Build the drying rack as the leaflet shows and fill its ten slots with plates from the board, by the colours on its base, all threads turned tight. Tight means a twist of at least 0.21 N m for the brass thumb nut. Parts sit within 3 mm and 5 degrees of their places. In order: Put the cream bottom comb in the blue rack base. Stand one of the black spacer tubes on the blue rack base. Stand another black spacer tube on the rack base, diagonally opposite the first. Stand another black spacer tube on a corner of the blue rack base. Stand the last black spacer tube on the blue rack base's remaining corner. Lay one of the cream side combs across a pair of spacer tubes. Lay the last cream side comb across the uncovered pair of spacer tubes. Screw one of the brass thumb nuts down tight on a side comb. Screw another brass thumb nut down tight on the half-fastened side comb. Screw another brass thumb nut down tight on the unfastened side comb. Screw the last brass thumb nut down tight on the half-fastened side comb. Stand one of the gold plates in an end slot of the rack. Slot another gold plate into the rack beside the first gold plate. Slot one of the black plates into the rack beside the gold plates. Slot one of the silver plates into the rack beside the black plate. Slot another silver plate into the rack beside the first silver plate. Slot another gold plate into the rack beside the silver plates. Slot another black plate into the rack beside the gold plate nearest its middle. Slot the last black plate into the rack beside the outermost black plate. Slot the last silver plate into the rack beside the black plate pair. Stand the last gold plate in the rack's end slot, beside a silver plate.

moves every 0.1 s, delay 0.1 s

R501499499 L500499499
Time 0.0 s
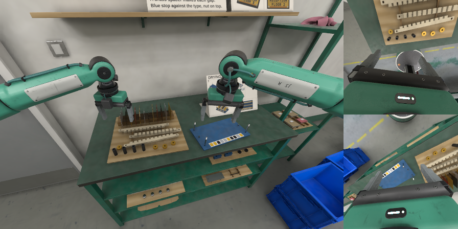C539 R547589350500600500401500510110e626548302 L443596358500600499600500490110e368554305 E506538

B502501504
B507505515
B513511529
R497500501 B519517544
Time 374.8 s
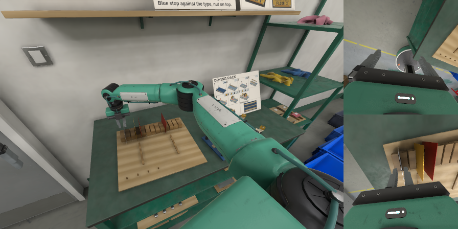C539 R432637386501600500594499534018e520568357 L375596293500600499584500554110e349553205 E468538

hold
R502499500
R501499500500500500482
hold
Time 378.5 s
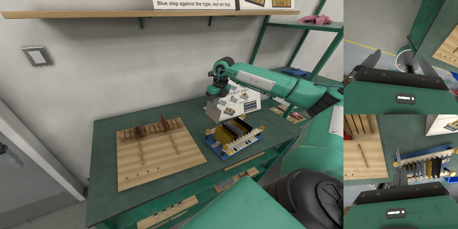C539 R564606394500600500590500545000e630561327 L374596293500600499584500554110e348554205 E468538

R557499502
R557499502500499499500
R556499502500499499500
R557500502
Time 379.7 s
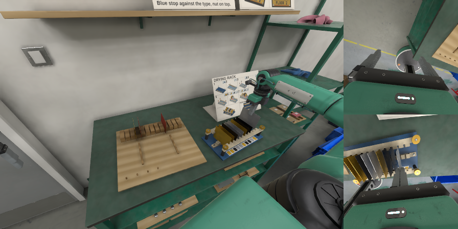C539 R614620397500600499587500548000e642565308 L374596293500600499584500554110e348553205 E468538

hold
hold
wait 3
R498498498
hold
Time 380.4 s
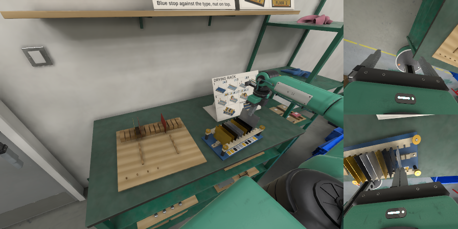C539 R614621398501600500588500548000e642565309 L374596293500600499584500554110e348553205 E468538

R498498498
hold
hold
hold
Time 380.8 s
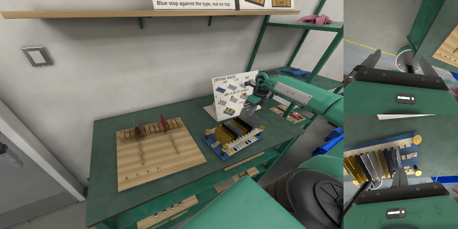C539 R613621397501600500588500548000e642565308 L374596293500600499584500554110e348553205 E468538

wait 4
R500501499
R500503499
R500504499
R500503498
R500502498
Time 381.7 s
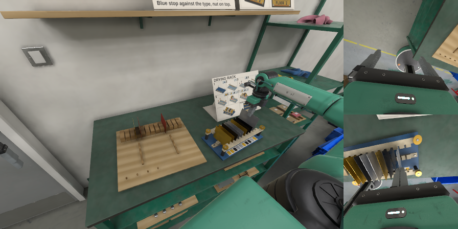C539 R613622398501600500588500548000e642565309 L374596293500600499584500554110e348553205 E468538

R500502499
R499502499
R499501499
hold
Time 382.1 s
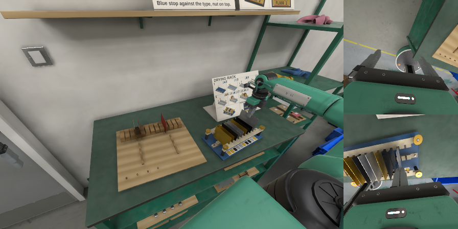C539 R613624397501600500587500548000e642565309 L374596293500600499584500554110e348553205 E468538

hold
R500506498
R500514498
R500518499
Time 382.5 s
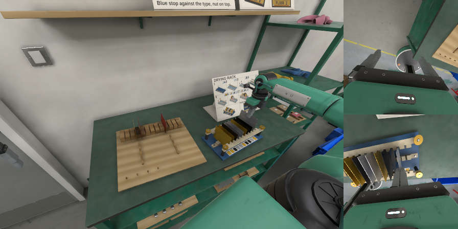C539 R613626397501600500587500548000e642565309 L374596293500600499584500554110e348553206 E468538

R500517499
R500514499
R499510498
R499508498
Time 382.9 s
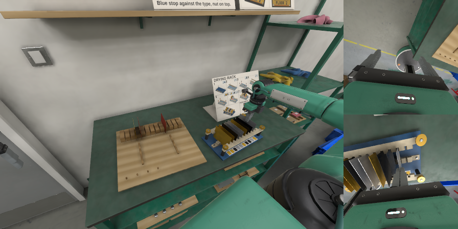C539 R613633397501600500587500548000e642564309 L374596293500600499584500554110e348553205 E468538

R499506499
hold
R500500499
hold
